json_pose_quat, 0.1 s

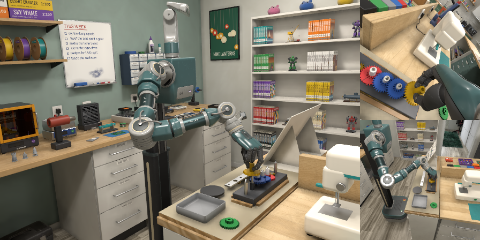R 543 -180 139, -1 -1 -100, 100 -9 -1, 11, tips 16 35 124, 23 60 125, 6 61 125, -10 43 56, -22 42 51. Base. Camera 990 -1192 550, -59 78 -20, 80 60 -5
{"arm": {"position": [0.543, -0.180, 0.139], "rotation": [0.001, -0.738, -0.675, 0.005], "gripper": 0.011, "thumb": [0.016, 0.035, 0.124], "index": [0.023, 0.060, 0.125], "middle": [0.006, 0.061, 0.125], "ring": [-0.010, 0.043, 0.056], "little": [-0.022, 0.042, 0.051]}, "base": [0.000, 0.000, 0.000]}

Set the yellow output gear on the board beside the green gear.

{"arm": {"position": [0.545, -0.194, 0.145], "gripper": 0.000, "thumb": [0.016, 0.042, 0.121], "index": [0.023, 0.057, 0.124], "middle": [0.006, 0.056, 0.123], "ring": [-0.011, 0.043, 0.055]}}
